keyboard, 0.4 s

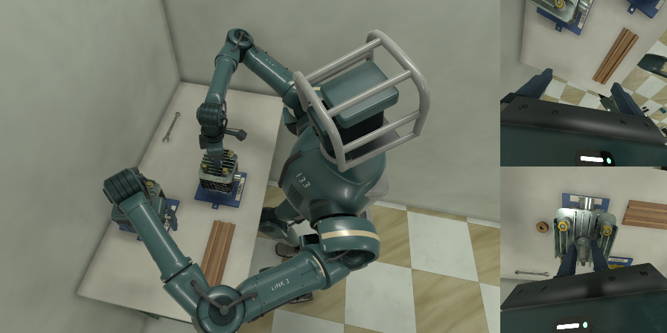R -100 820 562, 0 100 0, 13 0 -99, 27. L -248 739 292, -1 100 0, 100 1 2, 110. Base. Camera 1016, 1 84 54, 100 -1 0

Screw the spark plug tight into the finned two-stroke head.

R> q38 x17
